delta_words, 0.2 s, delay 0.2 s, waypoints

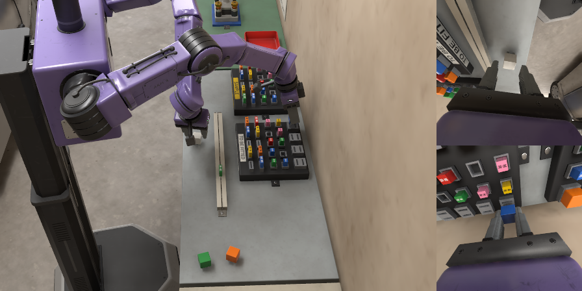R 229 1046 1201, 26 97 1, -3 0 100, 27. L -76 1064 1150, 7 92 38, -98 0 18, 46. Base. Camera 1987, -1 70 72, 100 1 0

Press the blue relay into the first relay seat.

R left 1 down 3 near 3 close 10 L right 1 up 1 tipaway 0 B500500500
